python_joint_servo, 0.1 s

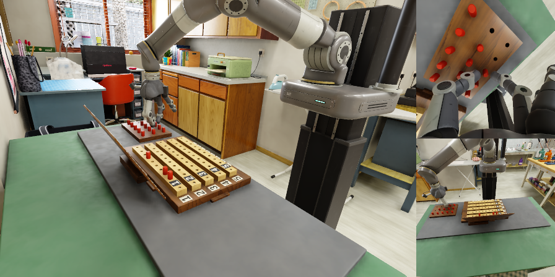R joints 1 67 -58 86 38 71 46, 544 -386 59, -5 -5 -100, -73 -68 7, 21, tips 0 -23 176, 30 125 157, 0 21 178, -30 124 157. Torso joints 844. Camera 817 528 362, -47 -80 -37, -87 49 6
arm.servo_j([0.016, 1.171, -1.012, 1.508, 0.661, 1.244, 0.796])
arm.gripper.move(0.021)
arm.move_thumb(0.000, -0.023, 0.176)
arm.move_index(0.030, 0.125, 0.157)
arm.move_middle(0.000, 0.021, 0.178)
arm.move_ring(-0.030, 0.124, 0.157)
torso.move(0.844)

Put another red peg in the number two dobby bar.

arm.servo_j([0.019, 1.175, -1.010, 1.505, 0.664, 1.241, 0.797])
arm.gripper.move(0.013)
arm.move_thumb(0.000, -0.019, 0.176)
arm.move_index(0.030, 0.125, 0.158)
arm.move_middle(0.000, 0.017, 0.178)
arm.move_ring(-0.030, 0.124, 0.158)
